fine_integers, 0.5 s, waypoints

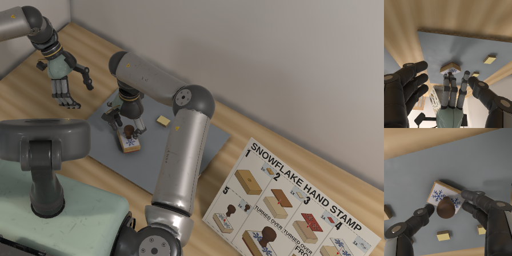R 572 25 84, -1 0 -100, 38 92 -1, 47, tips 0 -33 145, 23 30 146, 0 32 147, -23 100 132. L 589 185 144, -10 -56 -82, 98 -19 1, 68, tips 0 44 145, 23 -42 147, 0 -42 146, -23 -42 147. Base. Camera -543 -383 1603, 61 12 -78, 32 -94 10
57164,2497,8443,-6097,-30726,53,4665,0,-3268,14502,2303,3018,14627,0,3168,14696,-2303,10002,13151,58915,18508,14448,20731,17028,-6389,6803,0,4384,14490,2303,-4220,14652,0,-4189,14631,-2303,-4202,14654,0,0,0

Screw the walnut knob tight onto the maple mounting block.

57038,3049,8526,10631,-29474,29,4608,0,-3326,14458,2303,3010,14573,0,3158,14669,-2303,10089,13043,58921,18490,14433,20734,17030,-6389,6779,0,4405,14520,2303,-4232,14626,0,-4169,14618,-2303,-4217,14629,3,5,3
